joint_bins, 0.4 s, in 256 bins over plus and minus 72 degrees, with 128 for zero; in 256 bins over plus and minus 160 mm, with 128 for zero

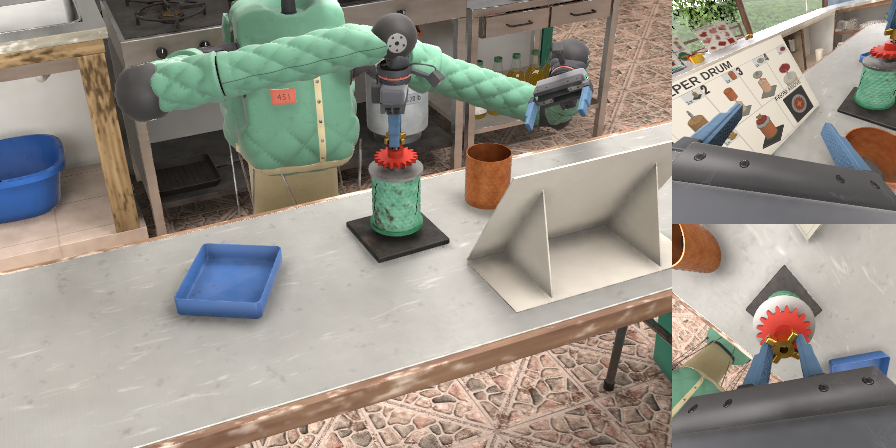R joints 106 17 -83 97 -73 99 13, 683 121 236, 0 0 -100, 94 -34 0, 33. L joints 5 65 24 125 -92 55 -31, 665 478 224, 80 -51 -30, -59 -68 -43, 110. Torso joints 456. Camera 2121 -261 919, -85 15 -51, 20 98 -5

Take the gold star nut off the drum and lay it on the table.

128 128 128 128 128 128 128 55 128 128 128 128 128 128 128 255 128
